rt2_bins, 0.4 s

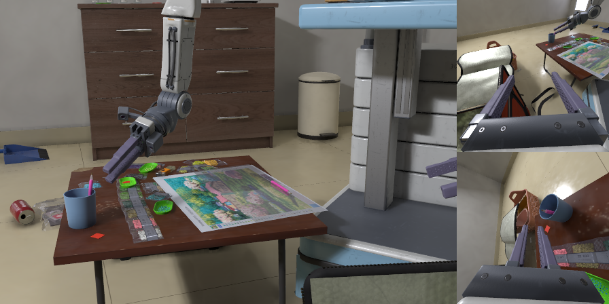R 627 -563 112, 88 -3 -47, -45 -30 -84, 20. L 582 62 182, 37 -87 -33, -92 -39 1, 80. Camera 1340 160 411, -82 -51 -25, -52 85 -1

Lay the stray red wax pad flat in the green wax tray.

0 132 132 120 79 132 161 191 128 128 128 128 128 128 0
